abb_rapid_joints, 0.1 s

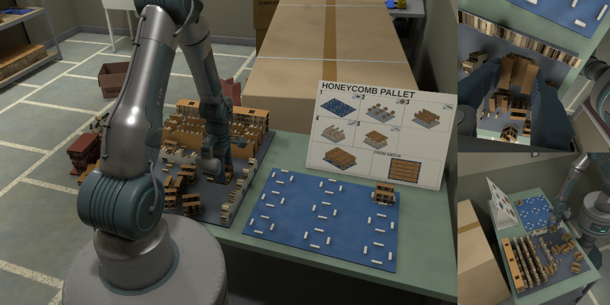R joints 57 34 125 2 20 -96, 266 -360 102, 1 1 -100, -61 79 0, 54. Torso joints 251. Base. Camera -543 114 872, 69 -43 -58, -56 -83 -5
MoveAbsJ [57.1,34.4,125.4,1.6,20.2,-96.1], vmax, fine, tool0;
g_MoveTo 53.6;
Set_torso [250.9];
Set_base [0.0,0.0,0.0];

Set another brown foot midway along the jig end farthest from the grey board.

MoveAbsJ [63.7,33.9,124.2,0.6,21.9,-101.1], vmax, fine, tool0;
g_MoveTo 47.8;
Set_base [0.0,0.1,0.0];
